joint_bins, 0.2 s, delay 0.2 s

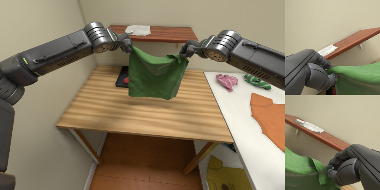R joints 94 44 -85 96 53 -48 67, 664 -121 1208, 35 34 -87, 92 3 38, 0, tips 14 42 101, 19 50 105, 4 48 104, -10 44 102, -24 46 92. L joints 93 43 -81 96 50 -51 68, 665 112 1225, 39 -33 -86, -91 1 -42, 0, tips 15 -43 101, 19 -47 107, 3 -37 102, -10 -38 102, -23 -40 92. Torso joints 800. Base. Head 6 45. Camera 136 8 1473, 71 7 -70, 10 -100 0

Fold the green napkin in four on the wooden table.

118 126 132 120 130 138 137 0 128 128 128 128 128 128 128 128 128 128 128 128 128 128 128 134 118 128 121 123 120 127 0 128 128 128 128 128 128 128 128 128 128 128 128 128 128 128 128 128 128 128 128 128
